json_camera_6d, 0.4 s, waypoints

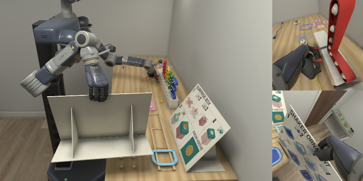R -145 29 872, -10 83 55, 51 52 -69, 0, tips 18 47 122, 20 59 125, 4 53 125, -12 48 119, -28 54 110. L 183 -95 1827, 42 80 42, 8 43 -90, 1, tips 16 -35 106, 22 -57 108, 7 -45 62, -10 -43 56, -22 -42 51. Base. Camera 1667, 4 -88 -47
{"right": {"position": [-0.145, 0.029, 0.872], "rotation": [0.855, -0.213, 0.473, 0.510, 0.516, -0.688], "gripper": 0.000, "thumb": [0.018, 0.047, 0.122], "index": [0.020, 0.059, 0.125], "middle": [0.004, 0.053, 0.125], "ring": [-0.012, 0.048, 0.119], "little": [-0.028, 0.054, 0.110]}, "left": {"position": [0.183, -0.095, 1.827], "rotation": [0.903, -0.414, -0.114, 0.082, 0.425, -0.901], "gripper": 0.001, "thumb": [0.016, -0.035, 0.106], "index": [0.022, -0.057, 0.108], "middle": [0.007, -0.045, 0.062], "ring": [-0.010, -0.043, 0.056], "little": [-0.022, -0.042, 0.051]}, "base": [0.000, 0.000, 0.000]}

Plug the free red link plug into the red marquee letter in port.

{"right": {"position": [-0.145, 0.029, 0.871], "rotation": [0.854, -0.213, 0.475, 0.512, 0.514, -0.689], "gripper": 0.000, "thumb": [0.011, 0.076, 0.104], "index": [0.019, 0.031, 0.112], "middle": [0.005, 0.043, 0.118], "ring": [-0.012, 0.046, 0.118], "little": [-0.027, 0.053, 0.110]}, "left": {"position": [0.185, -0.095, 1.825], "rotation": [0.905, -0.405, -0.130, 0.063, 0.430, -0.901], "gripper": 0.001, "thumb": [0.021, -0.050, 0.098], "index": [0.022, -0.041, 0.097], "middle": [0.007, -0.045, 0.062], "ring": [-0.010, -0.043, 0.056], "little": [-0.021, -0.041, 0.051]}, "base": [0.000, 0.000, 0.000]}
